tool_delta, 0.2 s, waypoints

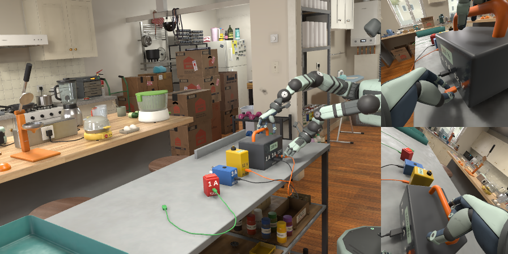R 349 411 1779, -4 98 -20, -100 -4 3, 43, tips 12 1 104, 13 78 105, 5 36 62, -9 34 56. L 435 537 1760, -48 79 38, 60 -2 80, 1, tips 13 -30 104, 14 -49 105, 5 -37 53, -8 -36 46. Base. Camera 573, -1 20 98, 100 7 0

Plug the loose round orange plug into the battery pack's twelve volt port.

R498496525505500499499t500500500i501493501m499503510r500500500 L503500505500500499499t502485494i502516493m500500500r500500500 B500500500
